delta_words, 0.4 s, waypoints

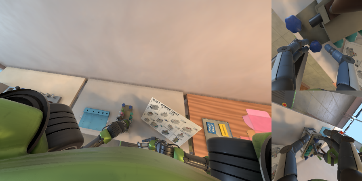R 42 781 8, -74 67 7, -63 -65 -42, 37, tips 0 -28 146, 12 26 147, -12 26 146. L -83 837 128, 0 100 1, 71 -1 70, 42, tips 0 30 146, 12 -28 146, -12 -29 146. Base. Camera 975, 0 86 51, 100 0 0

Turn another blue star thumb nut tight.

R right 0 close 1t500500500i500500500m500500500 L right 1 up 27 near 1 tipaway 1 ccw 7 tipright 1 close 1t500500500i500500500m500500500 B500500500
